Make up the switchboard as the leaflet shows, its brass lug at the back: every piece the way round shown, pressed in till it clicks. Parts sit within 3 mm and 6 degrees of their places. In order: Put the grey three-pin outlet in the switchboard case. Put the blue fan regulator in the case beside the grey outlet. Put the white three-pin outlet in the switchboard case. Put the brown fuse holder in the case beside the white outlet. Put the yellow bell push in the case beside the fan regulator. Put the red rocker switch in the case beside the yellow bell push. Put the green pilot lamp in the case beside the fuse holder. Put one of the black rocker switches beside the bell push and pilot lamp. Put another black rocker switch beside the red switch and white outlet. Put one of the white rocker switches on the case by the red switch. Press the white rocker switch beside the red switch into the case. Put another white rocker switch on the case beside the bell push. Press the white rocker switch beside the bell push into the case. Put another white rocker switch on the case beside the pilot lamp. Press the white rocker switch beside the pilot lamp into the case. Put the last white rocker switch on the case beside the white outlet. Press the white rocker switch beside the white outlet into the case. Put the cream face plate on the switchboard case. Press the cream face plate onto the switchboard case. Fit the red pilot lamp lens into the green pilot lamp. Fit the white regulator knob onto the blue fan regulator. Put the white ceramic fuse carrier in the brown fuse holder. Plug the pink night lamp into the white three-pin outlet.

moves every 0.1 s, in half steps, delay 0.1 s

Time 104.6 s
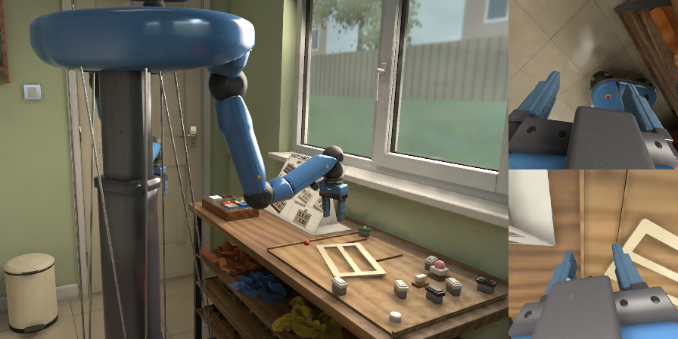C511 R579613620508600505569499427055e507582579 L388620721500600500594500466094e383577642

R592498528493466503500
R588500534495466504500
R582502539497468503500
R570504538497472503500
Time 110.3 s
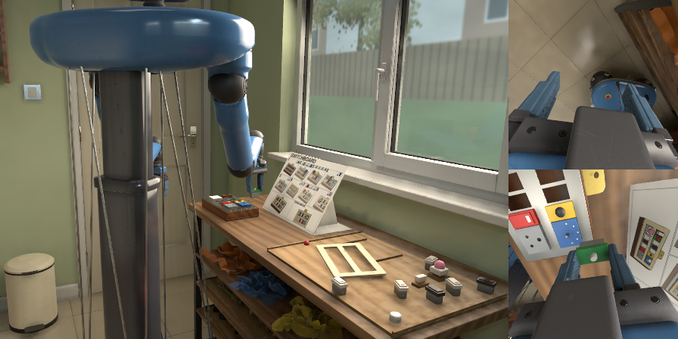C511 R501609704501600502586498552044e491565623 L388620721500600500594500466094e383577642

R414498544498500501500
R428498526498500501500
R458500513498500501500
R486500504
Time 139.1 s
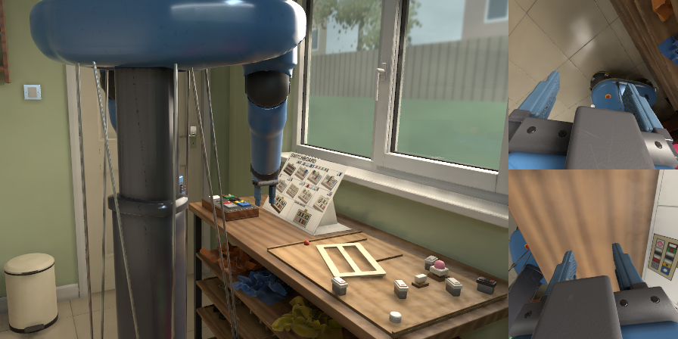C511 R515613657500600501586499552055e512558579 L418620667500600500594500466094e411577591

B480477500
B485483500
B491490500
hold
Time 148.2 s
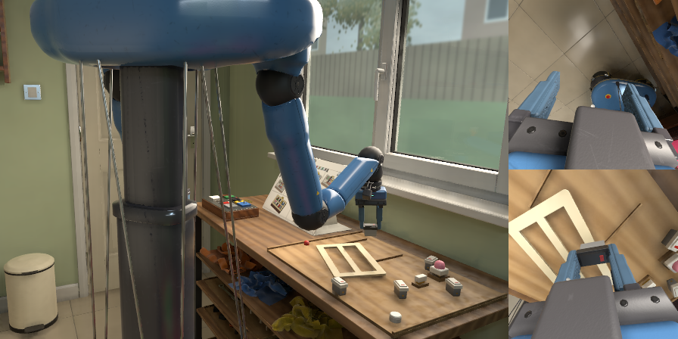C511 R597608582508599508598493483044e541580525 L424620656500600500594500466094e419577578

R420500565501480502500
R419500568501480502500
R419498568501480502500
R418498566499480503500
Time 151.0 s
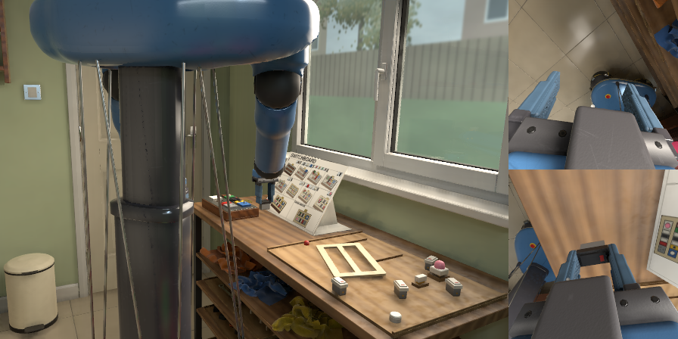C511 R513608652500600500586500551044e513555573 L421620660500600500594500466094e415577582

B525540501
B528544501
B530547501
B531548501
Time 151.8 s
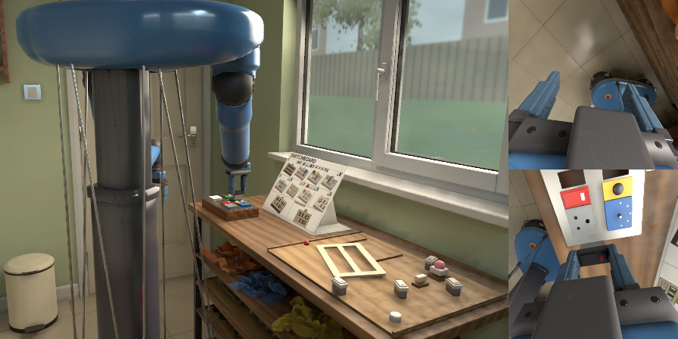C511 R483608690500600499586500552044e485555610 L392620697500600500594500466094e387577619

B524539501
B521533501
B517526500
B512519500
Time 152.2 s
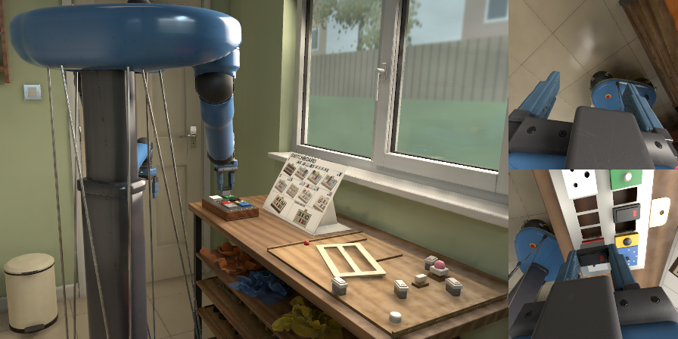C511 R470608707500600499585500552044e472555627 L378621714500600500594500466094e374577635

B507512500
hold
hold
hold
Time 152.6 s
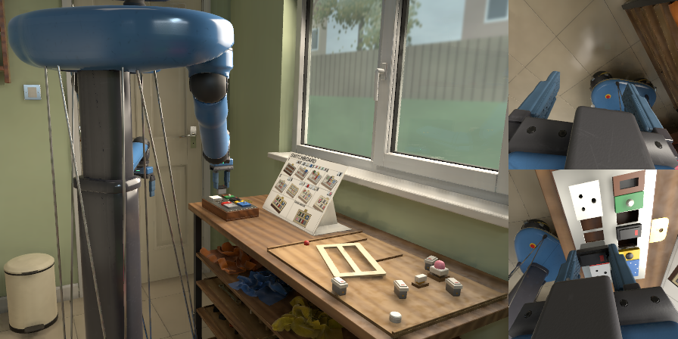C511 R466608712500600499585500552044e467555632 L374621719500600500594500466094e370577640

hold
hold
hold
hold
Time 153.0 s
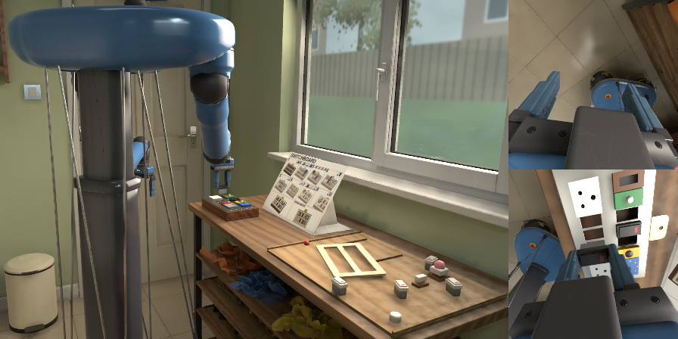C511 R466608711500600500585500552044e468555632 L374620718500600500594500466094e370577640

hold
hold
R500510500
R498524505
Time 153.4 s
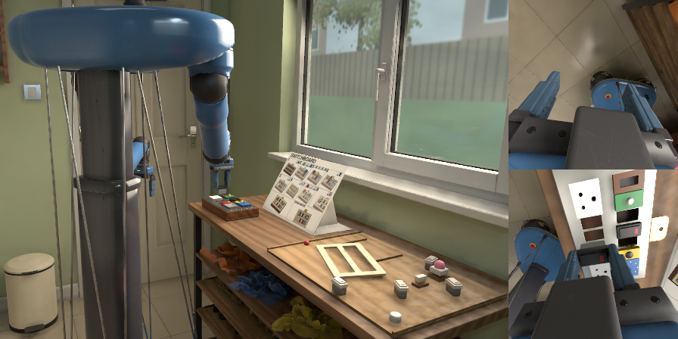C511 R466608711500600499585500552044e467555632 L374620718500600500594500466094e370577640

R497526503
R498520501502500499500
R500510500
hold
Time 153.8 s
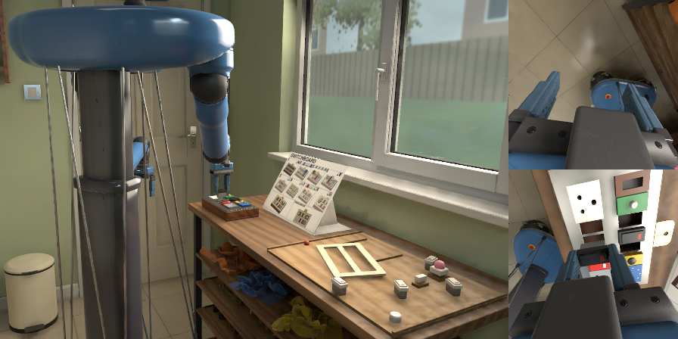C511 R466613712500600500585500552044e467555632 L374620718500600500594500466094e370577640

hold
R501500497
hold
R500500500
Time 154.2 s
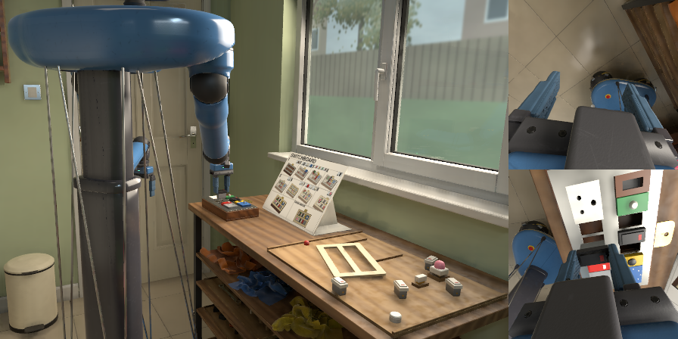C511 R466614712500600500585500552044e467555632 L374620718500600500594500466094e370577640

R500504500
R502510499
R503514497
R502514499
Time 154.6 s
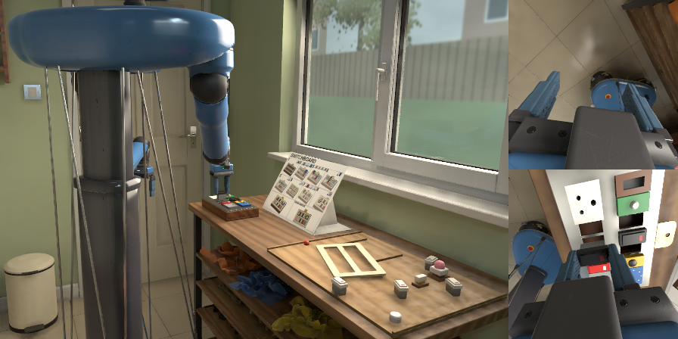C511 R466615712500600500585500552044e467555632 L374620718500600500594500466094e370577640

R500514500
R500514500
R499516498
R500512500
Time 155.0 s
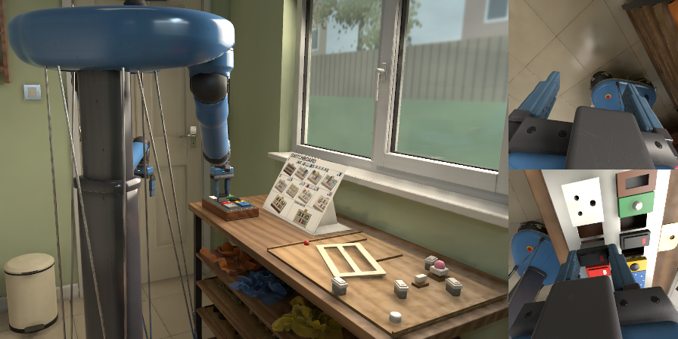C511 R466619712500600500585500552044e467555632 L374620718500600500594500466094e370577640

R501508497498500501500
hold
R501500497
hold
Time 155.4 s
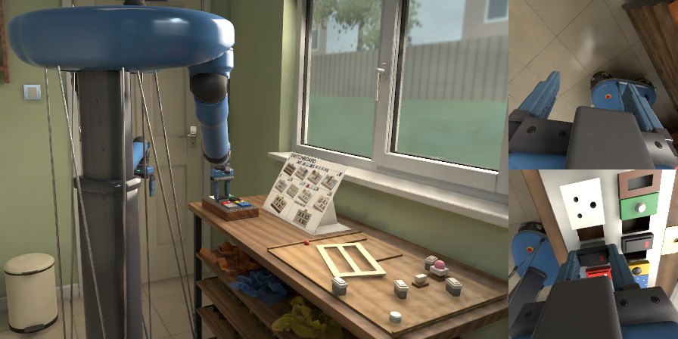C511 R466620712500600500586500552044e468555632 L374620718500600500594500466094e370577640

R501502497
R501508497
R501514497
R501518497
R501520497
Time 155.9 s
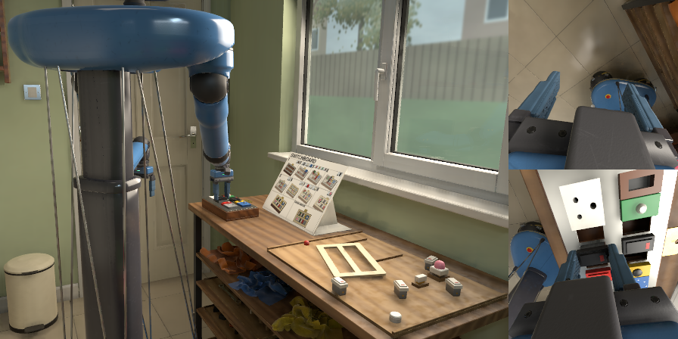C511 R466622712500600500585500552044e468554633 L374620718500600500594500466094e370577640

R501520497
R501524497
R501522497
hold
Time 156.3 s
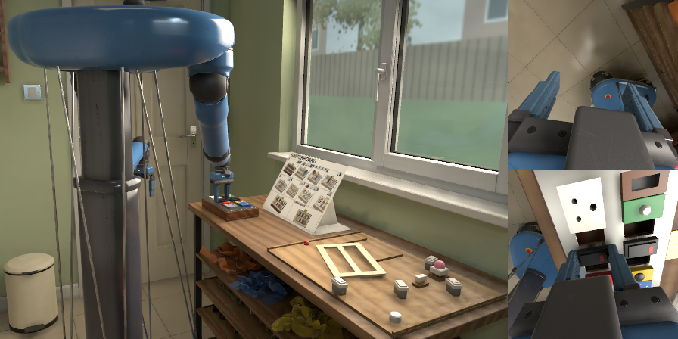C511 R466624712500600500585500552044e468553633 L374620718500600500594500466094e370577640

hold
R503506497
R501502497
R501498497
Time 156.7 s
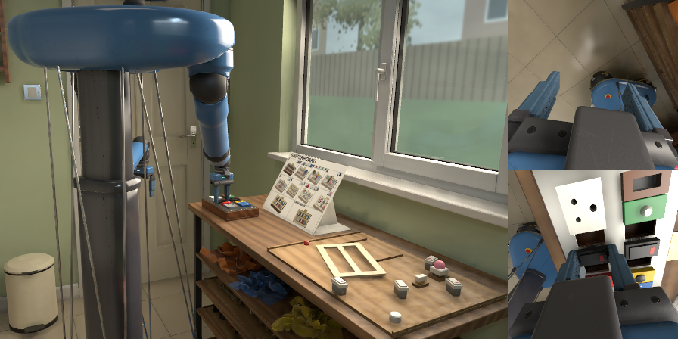C511 R466625712500600500585500552044e468554633 L374620718500600500594500466094e370577640

hold
R501496497
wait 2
R501496497500500500514
R501496497500500500511
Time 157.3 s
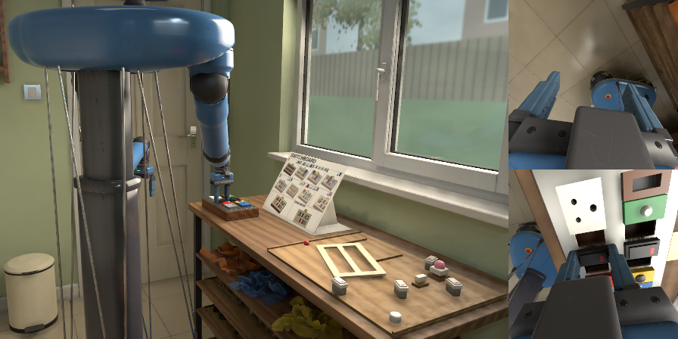C511 R466625712500600500585500552044e467554633 L374620718500600500594500466094e370577640

hold
hold
hold
hold
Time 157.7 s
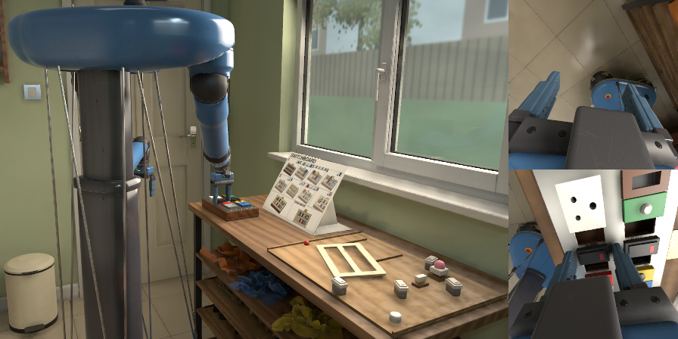C511 R466624712500600500586500552055e468554633 L374620718500600500594500466094e370577640

R502488499
R503464497500502500500
R513452481503508501500
R532454455503514501500
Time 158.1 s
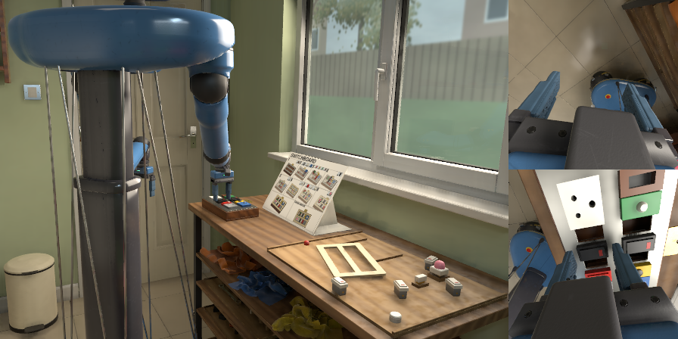C511 R466621712500600500586500551055e468555632 L374620718500600500594500466094e370577640

R548468432502520499500
R556482421502524499500
R560492415503526501500
R561498413503526501500
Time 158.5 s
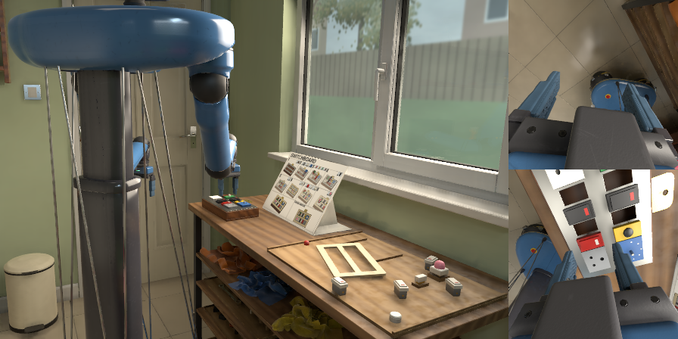C511 R476613699500600503592499539055e472568618 L374620718500600500594500466094e370577640

R561502413504526500500
R562502414504528498500
R563500412504528498500
R563500412504526500500
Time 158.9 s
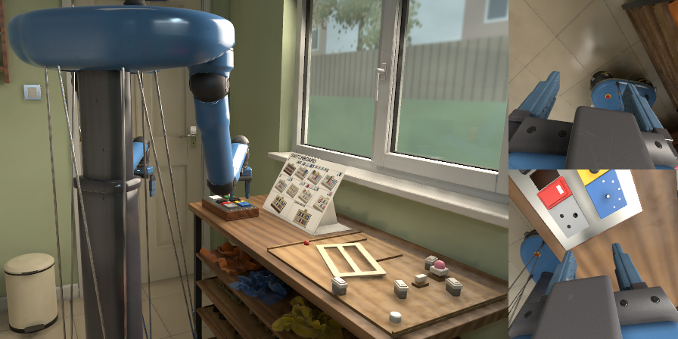C511 R489613680501600506598498519055e475578601 L374620718500600500594500466094e370577640

R563502412504528498500
R564502414504528498500
R562500414504526498500
R562500414501526497500
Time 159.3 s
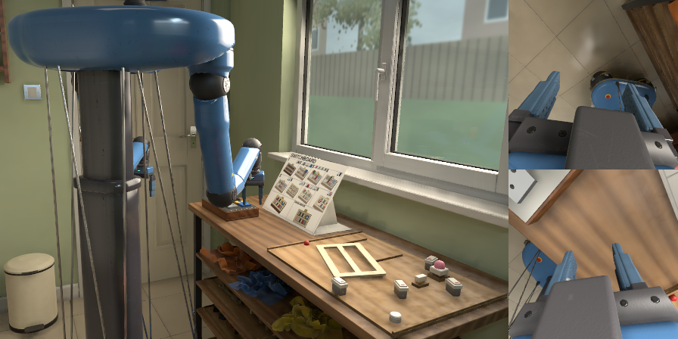C511 R503613660503599510600497498055e476584584 L374620718500600500594500466094e370577640

R563500412501528497500
R563502412501528497500
R563502412499528498500
R565500411497528499500
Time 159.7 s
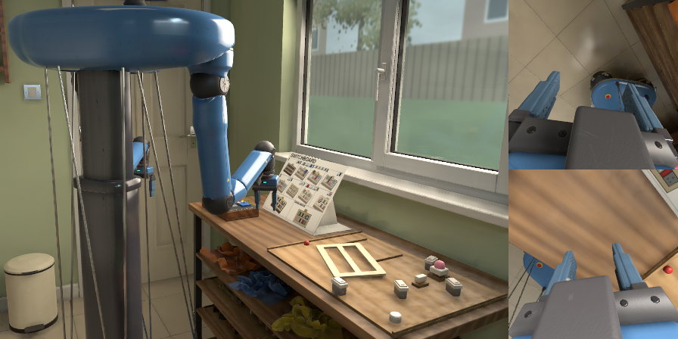C511 R517613641506599511597496478055e474586572 L374620718500600500594500466094e370577640

R565500411497526499500
R563500412498526496500
R563502412497528497500
R565500411497528499500
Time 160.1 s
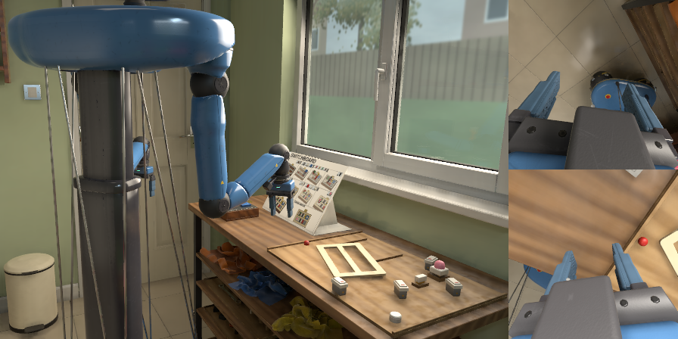C511 R531613622509599509591496459055e472586566 L374620718500600500594500466094e370577640

R565500411497526499500
R565500411497528497500
R565502411497528499500
R563502412497526499500
